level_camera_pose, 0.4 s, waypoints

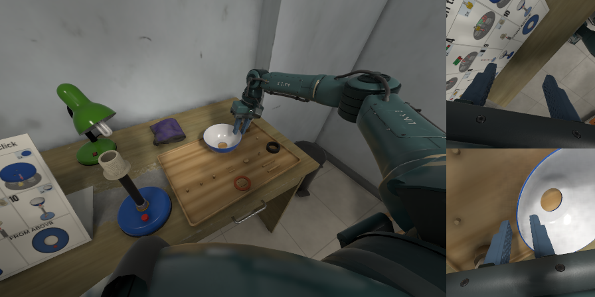R 65 435 537, -24 97 -8, -90 -25 -35, 26. L -465 201 111, -1 100 1, 80 1 -60, 64. Base. Head -22 45. Camera 501, 0 71 71, 100 0 0
R516609384476597492410475465026 L384550278499600501580501440064 B500500500 E500500

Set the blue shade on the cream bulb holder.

R516610384476597492410475465026
